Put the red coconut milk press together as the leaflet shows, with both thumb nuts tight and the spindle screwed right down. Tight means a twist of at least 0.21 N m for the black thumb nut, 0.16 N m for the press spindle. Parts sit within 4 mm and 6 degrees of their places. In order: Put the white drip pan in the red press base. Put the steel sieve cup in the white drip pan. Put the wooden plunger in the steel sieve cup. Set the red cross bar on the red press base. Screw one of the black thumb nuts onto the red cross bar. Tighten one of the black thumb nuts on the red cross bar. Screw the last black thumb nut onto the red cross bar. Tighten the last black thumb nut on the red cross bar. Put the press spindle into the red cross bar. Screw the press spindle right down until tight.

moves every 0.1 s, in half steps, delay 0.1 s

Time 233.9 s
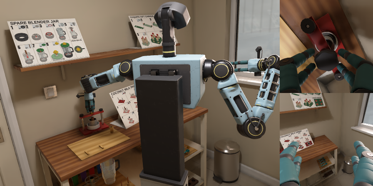C517 R634564540476520595597509522112t519434631i519566631m481566631r481434631e612616464 L395642633500600499481501598047t519532631i519468631m481468631r481532631e420576562

L502498498500418500500
L502498498500460500500
hold
hold
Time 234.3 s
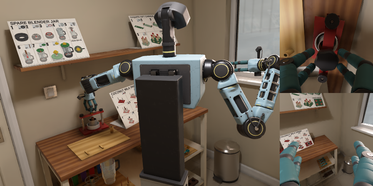C517 R634564540476520595597509522112t519434631i519566631m481566631r481434631e612616464 L395642633500600500432500573047t519532631i519468631m481468631r481532631e420577562

hold
L502498498500502500500t500494500i500506500m500506500r500494500
L502498498500504500500t500488500i500512500m500512500r500488500
L500498498500506500500r500488500
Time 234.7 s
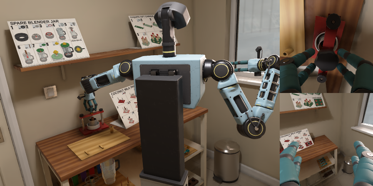C517 R634564540476520595597509522112t519434631i519566631m481566631r481434631e612616464 L396642633500600500431500573043t519529631i519470631m481470631r481530631e420577562

L500498498500516500500t500501500i500511500m500511500r500492500
L502500498500554500500t500498499i500504499m500503499r500496499
L502500498500600500500t500495498i500509497m500509497r500491497e502502498
L500500498502634500500t500491498i500509497m500509497r500488496
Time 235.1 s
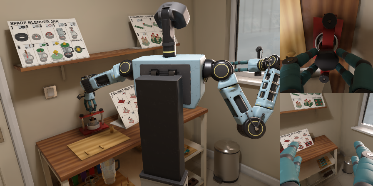C517 R634564540476520595597509522112t519434631i519566631m481566631r481434631e612616465 L396642633500600499451501587036t519527631i519475631m481475631r481527632e420577562

L500500498502650500500i500511497m500510497r500487496
L502500498500656500500t500492498i500512496m500511496r500487496
L502498498500654500500
L502498498500630500500
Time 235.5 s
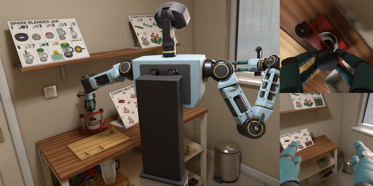C517 R634564540476520595597509522112t519434631i519566631m481566631r481434631e612616464 L395643633500600499522501598035t519526630i519475631m481475631r481526631e420576562

L502498498500602500500m500511497
L502498498502582500500
L502498498502572500500
L502498498500568500500
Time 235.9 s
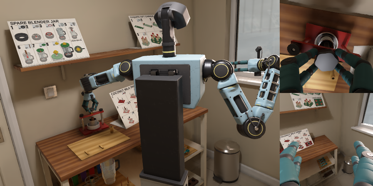C517 R634564540476520595597509522112t519434631i519566631m481566631r481434631e612616465 L395643633500600500573500569034t519525630i519475631m481475630r481525631e419575562

L502498498500566500500
L502498498500566500500
L502496498500566500500t499496499i500508498m500507498r500492498
L502496498500566500500i500509498m500508498r500491498
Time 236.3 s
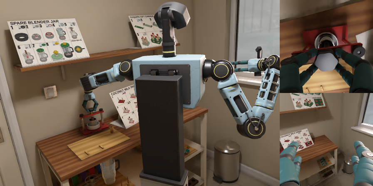C517 R634564540476520595597509522112t519434631i519566631m481566631r481434631e612616465 L395643633500600500593500538035t519525630i519474631m481475630r481526631e419574562

L502496498500564500500t499495499i500511497m500509498r500490497
L502496498500554500500t500493499i500512497m500511498r500488497
L502496498500542500500i500513497r500487497
L502496498500532500500
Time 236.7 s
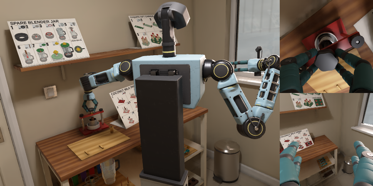C517 R634564540476520595597509522112t519434631i519566631m481566631r481434631e612616465 L395643633500600500600500506035t519525630i519474631m481475631r481526631e419573562

L502498498500492500500m500511497
hold
hold
hold
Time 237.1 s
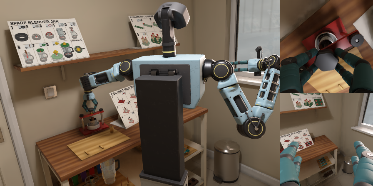C517 R634564540476520595597509522112t519434631i519566631m481566631r481434631e612616465 L395643633500600500600500506034t520525631i519475631m481475631r481525631e419573562

hold
L502498498500508500500
L502498498500518500500
L502498498500526500500
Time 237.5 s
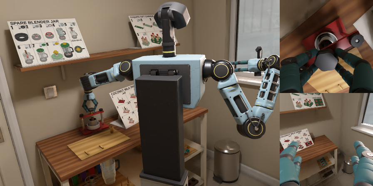C517 R634564540476520595597509522112t519434631i519566631m481566631r481434631e612616464 L395643633500600500600500504034t520525631i519475631m481475631r481525631e419573562

L502498498500528500500t499495498i501510497m501510497r501490497
L502498498500522500500t499494498i501512497m501511497r501489497
Li501513496m501511497r501488496
Li501513497m501511498r501488497
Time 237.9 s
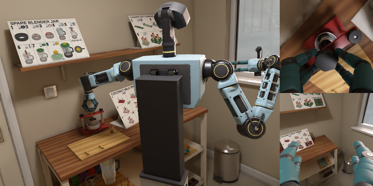C517 R634564540476520595597509522112t519434631i519566631m481566631r481434631e612616465 L395643633500600500600500491034t520524630i519474631m481475630r481525631e419573562

Li501513497m501510498r501488497
Lt498494499i501513497m501510498r501488497
Li501513496m501510497r501488496
Lt499497500i501507499m501505499r501494499
Lt501500500i500499500m500501500r500500501
Lt500502500i500498500m500498500r500502500
Lt500504500i500496500m500496500r500504500
Lt499510500i500491500m500489500r500510500
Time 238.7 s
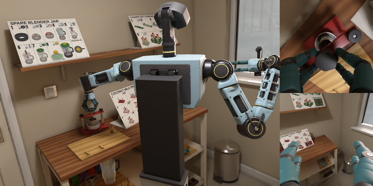C517 R634564540476520595597509522112t519434631i519566631m481566631r481434631e612616464 L395643633500600500599500490039t520527631i519472631m481473631r481527631e419573562

Lt499511500i500490500m500489500r500509500
Lt499507500i500493500
Li500497500m500497500
hold
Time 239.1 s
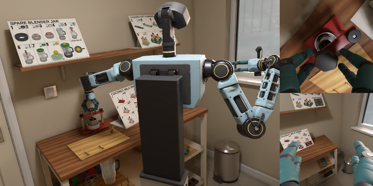C517 R634564540476520595597509522112t519434631i519566631m481566631r481434631e612616464 L396643634500600500599500489056t519536631i519464631m481463631r481536631e419573562

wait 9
L504468496t500512500i500488500m500488500r500512500
L511444489506500500500t500513500r500513500
L534430467526496498500i500489500m500489500
L553430438550490496500
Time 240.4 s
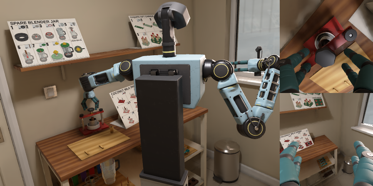C517 R634564540476520595597509522112t519434631i519566631m481566631r481434631e612616465 L397638633500600501599500489075t519546631i519455631m481455631r481545631e418573561

L565436411572484496500
L570444394588480499500
L574456394586480499500e619610278
L575468402576484500500e644590308
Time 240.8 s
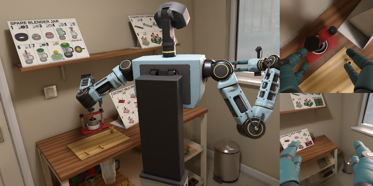C517 R634564540476520595597509522112t519434631i519566631m481566631r481434631e612616465 L408628619500589545600501498081t519549631i519452631m481452631r481549631e425593521

L561478431554488500500
L537488463
hold
hold
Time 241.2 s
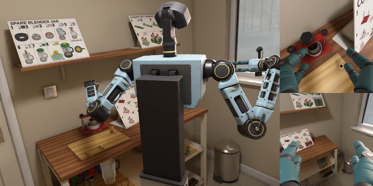C517 R635564539476520595597509522112t519434631i519566631m481566631r481434631e612616464 L415625610497577564600501503081t519549631i519452631m481452631r481549631e439600506

hold
hold
hold
hold
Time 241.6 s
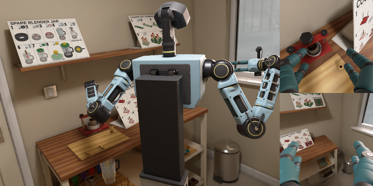C517 R634564540476520595597509522112t519434631i519566631m481566631r481434631e612616465 L415625611498576564600500503081t519549631i519452631m481452631r481549631e440600505

hold
hold
hold
hold
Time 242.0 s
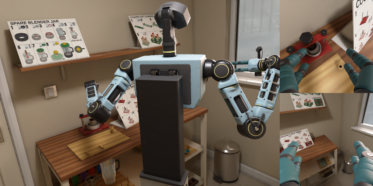C517 R635564540476520595597509522112t519434631i519566631m481566631r481434631e612616465 L416625611498576564600500503081t519549631i519452631m481452631r481549631e440600505

hold
hold
hold
hold
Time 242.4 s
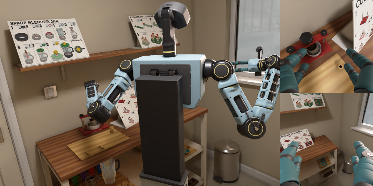C517 R634564540476520595597509522112t519434631i519566631m481566631r481434631e612616465 L416625611498576564600500503081t519549631i519452631m481452631r481549631e440600505

done
